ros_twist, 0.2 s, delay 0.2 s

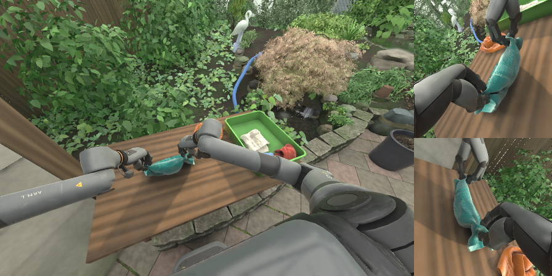R 513 -70 149, 0 0 -100, 72 70 0, 1, tips 17 45 120, 25 61 124, 6 63 124, -14 58 121. L 518 122 150, 0 0 -100, -79 62 0, 2, tips 20 -40 122, 25 -59 124, 6 -58 124, -13 -53 121. Base. Camera 125 -26 683, 64 -23 -73, -33 -94 0

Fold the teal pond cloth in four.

right_twist: {linear: {x: -0.075, y: -0.001, z: -0.052}, angular: {x: 0.00, y: 0.00, z: 0.00}}
right_gripper: {position: 0.000}
right_thumb: {thumb_x: 0.000, thumb_y: 0.000, thumb_z: 0.000}
right_index: {index_x: 0.000, index_y: 0.000, index_z: 0.000}
right_middle: {middle_x: 0.000, middle_y: 0.000, middle_z: 0.000}
right_ring: {ring_x: 0.000, ring_y: 0.000, ring_z: 0.000}
left_twist: {linear: {x: -0.075, y: 0.000, z: -0.053}, angular: {x: 0.00, y: 0.00, z: 0.00}}
left_gripper: {position: 0.000}
left_thumb: {thumb_x: 0.000, thumb_y: 0.000, thumb_z: 0.000}
left_index: {index_x: 0.000, index_y: 0.000, index_z: 0.000}
left_middle: {middle_x: 0.000, middle_y: 0.000, middle_z: 0.000}
left_ring: {ring_x: 0.000, ring_y: 0.000, ring_z: 0.000}
cmd_vel: {linear: {x: 0.000, y: 0.000}, angular: {z: 0.00}}
